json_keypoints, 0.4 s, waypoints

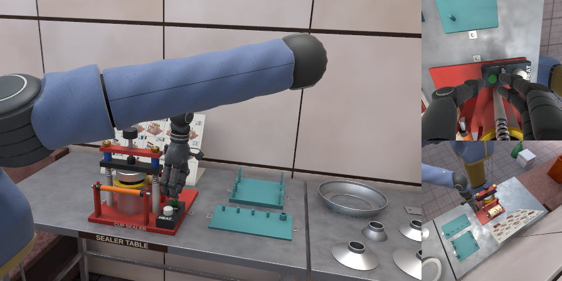R 609 -360 102, -2 6 -100, -98 17 3, 26, tips 0 -25 176, 15 24 178, -15 22 178. Base. Camera -452 -700 659, 93 20 -32, 22 -97 4
{"arm": {"points": [611.3, -367.0, 221.9, 631.9, -364.1, 101.5, 586.9, -356.2, 102.7], "thumb": [0.0, -25.1, 176.3], "index": [15.2, 24.0, 177.6], "middle": [-15.2, 22.4, 178.0]}, "base": [0.0, 0.0, 0.000]}

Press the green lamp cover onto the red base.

{"arm": {"points": [594.3, -409.9, 304.1, 620.8, -406.6, 183.7, 565.2, -396.8, 185.0], "thumb": [0.0, -30.2, 176.5], "index": [15.2, 29.3, 177.7], "middle": [-15.2, 28.8, 178.3]}, "base": [-0.1, 0.3, 0.000]}
